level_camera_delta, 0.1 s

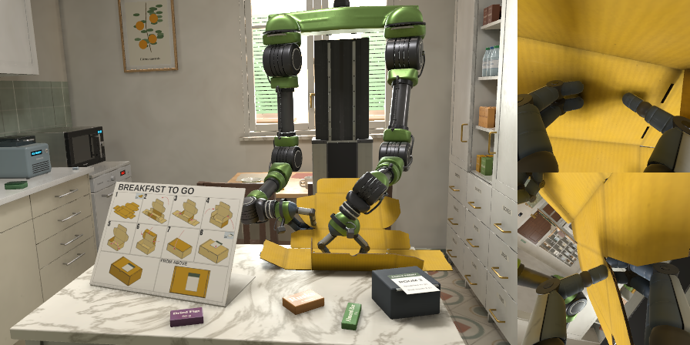R 176 453 1464, 90 44 3, -36 70 62, 0, tips 0 -2 125, 12 12 130, -12 12 128. L 232 515 1285, -2 100 0, -100 -2 4, 49, tips 0 33 129, 12 -33 130, -12 -33 129. Base. Camera 1381, -1 18 98, 100 4 0

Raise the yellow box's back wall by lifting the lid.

R500482484514499499500t500510492i500485491m500491495 L501515501500501501505t500502501i500500503m500494505
